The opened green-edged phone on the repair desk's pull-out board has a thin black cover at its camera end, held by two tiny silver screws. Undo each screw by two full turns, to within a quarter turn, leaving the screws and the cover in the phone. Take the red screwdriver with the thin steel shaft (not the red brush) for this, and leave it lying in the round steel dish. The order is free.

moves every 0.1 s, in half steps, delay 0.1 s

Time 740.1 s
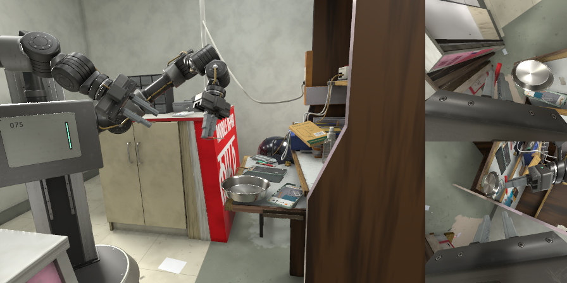C512 R463518412581557512545426550026e347474383 L493535430478585451578545544008e476474523

R537492510501500488500e520504520 L427450454468530501500
R540502511 L439456461471524500500
R536510506 L454468470478518499500
R528512503 L465476476485514500500
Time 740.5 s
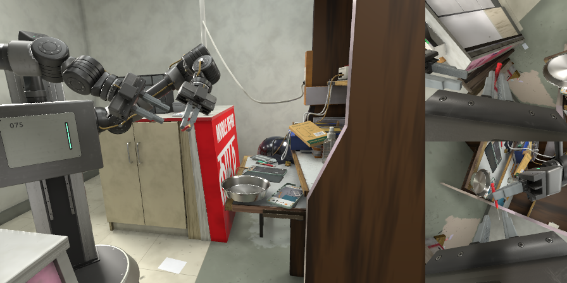C512 R471516414585551513540422549026e351475386 L479526422469574440584551519008e478478526

R513510501 L481486487491508500500
R505504502
R500500500
L500500500
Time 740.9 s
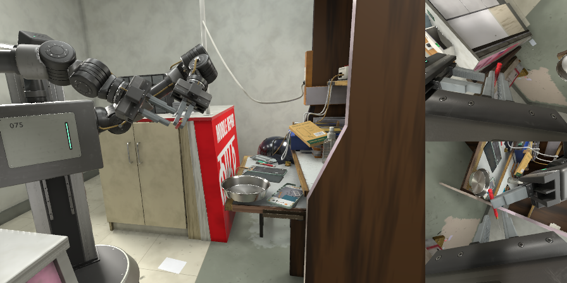C512 R474518414585551513540422549026e354477388 L476524420466571438585551512008e478479527

hold
R509506500
R526516504e521506523
R537524505e532512532
R537522505
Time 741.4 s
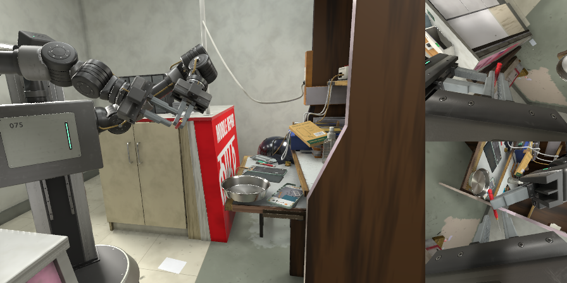C512 R477520414585551513540422549026e357478391 L476524419466571438585551512008e478479527

R526516504
hold
hold
hold
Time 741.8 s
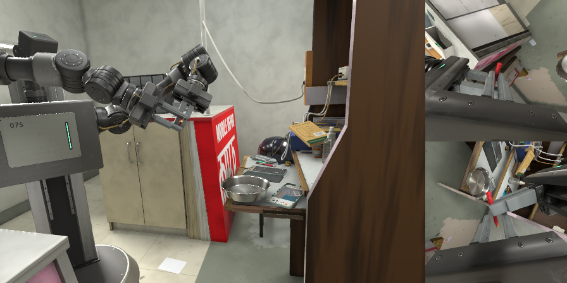C512 R481523415585551513540422549026e360480393 L476524419466571438585551512008e478479527

R500498500500500500474
hold
hold
R498500501
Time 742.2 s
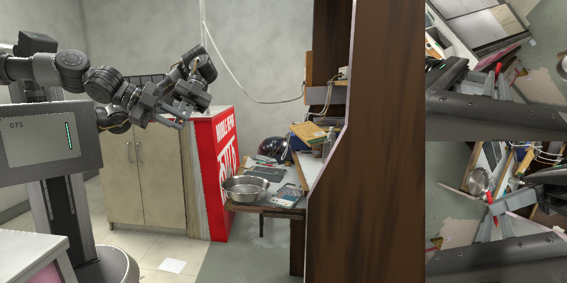C512 R481522415585551513540422549014e360480393 L476524419466571438585551512008e478479527

hold
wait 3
L497500499500500500514
hold
hold
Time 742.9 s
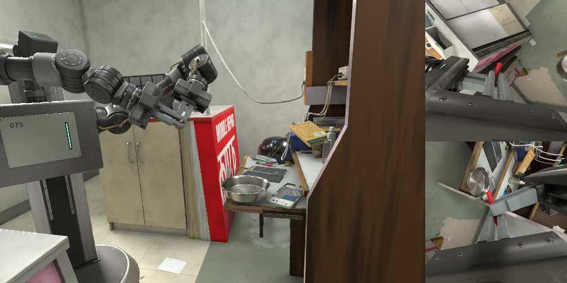C512 R481523415585551513540422549007e360480393 L476524420466571438585551512008e478479527

hold
L500500500
hold
R499500498504502500500 L502496504
R499500498512506501500 L506488513
R499500498533520505500 L510478517
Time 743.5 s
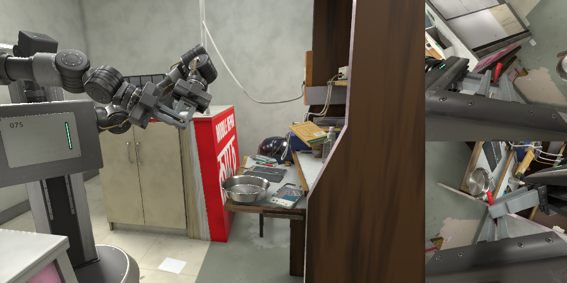C512 R481522415585551513540422548007e360480393 L476524420466571438585551512022e478479527

R500500500561538510500 L513472518
R501498502583550514500 L512474508
R500498500593556513500 L511480491
R499500498593558513500 L510486478
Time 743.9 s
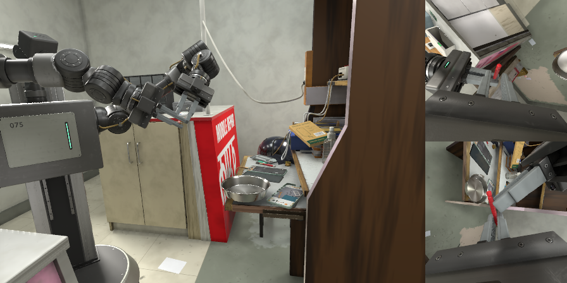C512 R481522415585552513551414511007e361484391 L478520423466571438585551512022e477478529

R499500498593558513500 L508490474
R500500500587552514500 L506496480
R501500502575544510500 L502500484
R499500503552532508500 L498504490
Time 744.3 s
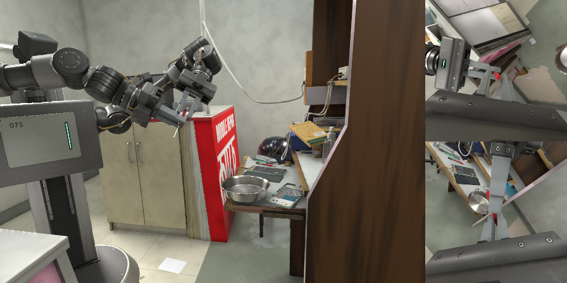C512 R481522415585551513549434442007e363492387 L480518419466571438585551512022e477475525

R498500501526518504500
hold
R500500500500500500500
L500500500500500500478
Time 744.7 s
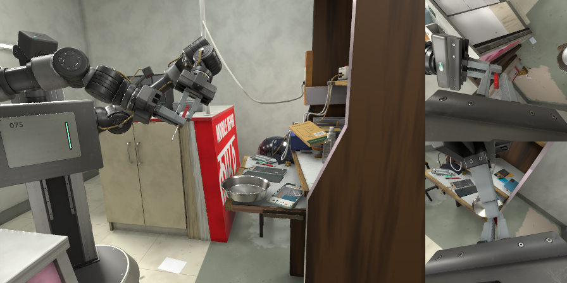C512 R481523415585552512541452423007e364495387 L480518417466571438585551512022e477475523

L500500500
hold
hold
hold
hold
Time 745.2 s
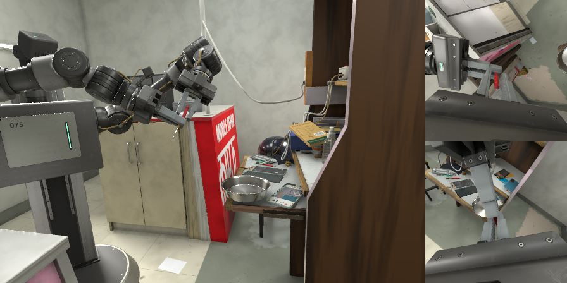C512 R481523415585552513541452423007e364495387 L480518417466571438585551512022e477475523

hold
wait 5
R500498500500500500521
hold
hold
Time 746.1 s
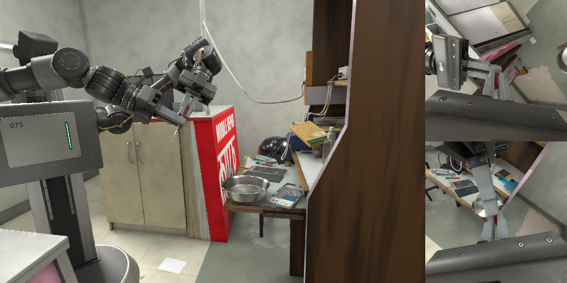C512 R481522415585551513541451423007e364495387 L480518417466571438585551512008e477475523

hold
hold
hold
R488494499 L512506503500504496500
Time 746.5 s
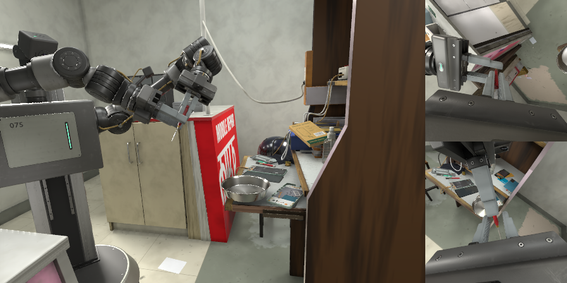C512 R481522415585551513541451423028e364495387 L480518417466571438585551512008e477475523

R467482495 L537522510500510489500
R448468491 L562536525499524474500
R434460490 L580544541499544452500
R435460492 L589544557498562437500
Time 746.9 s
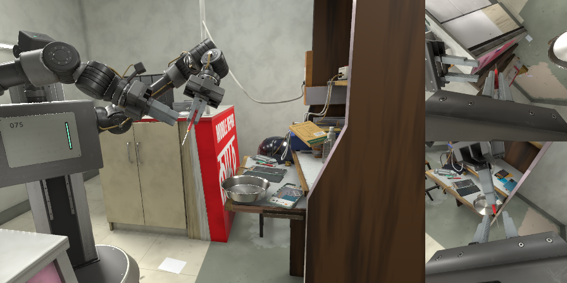C512 R475519414585551512541451423028e360493383 L488523420468574441591542503008e477475522

R439464492 L594544570500574430500
R451470493 L600546576504580430500
R463478495 L603546579507584433500
R477486497 L603548579509586437500
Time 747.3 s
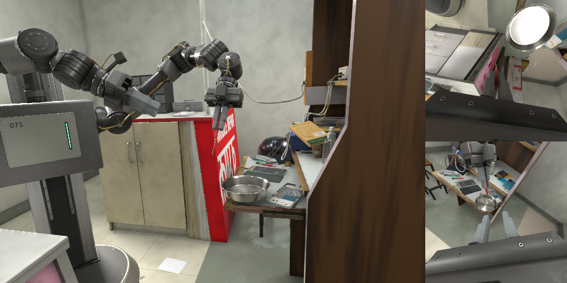C512 R464512412585551512541451423028e352488376 L506531433478586454590501457008e472467517

L601546580512588442500
L601546580514590448500
L603544579517592451500
L606544575520590456500
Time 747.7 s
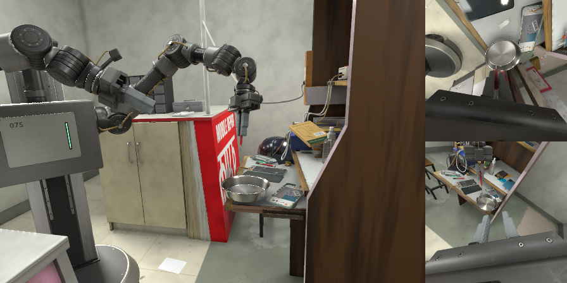C512 R462511412585551513541451423028e349486375 L525540449489595471548479414008e470463505

L608542570520584462500
L611538562521576469500
L613536557519570474500
L607532549519562478500
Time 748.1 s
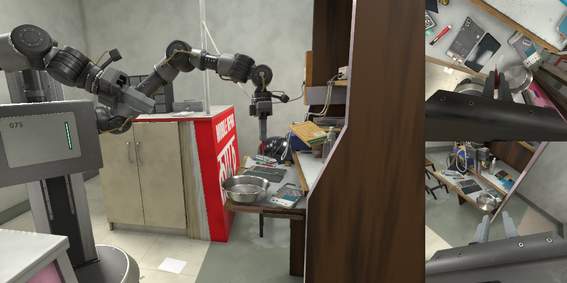C512 R462511412585551513541451423028e349486375 L548548463501599488486489402008e476473491

L596530545519556483500
L579524535516546486500
L562518527511532491500
L545512517506516495500
